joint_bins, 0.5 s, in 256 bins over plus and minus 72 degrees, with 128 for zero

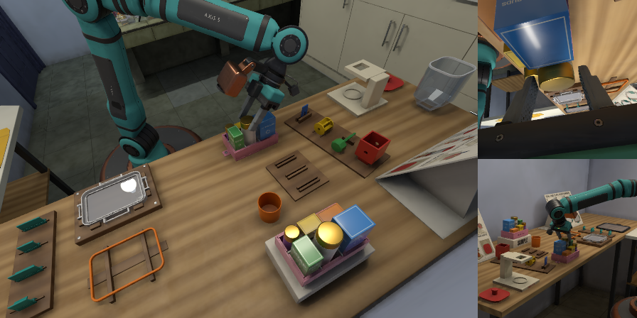R joints -46 8 100 -25 99 139, 525 344 914, -1 -60 -80, 100 -1 0, 54. Camera 1004 114 1361, -61 24 -76, 46 88 -10

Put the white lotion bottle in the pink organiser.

125 129 118 128 137 126 146
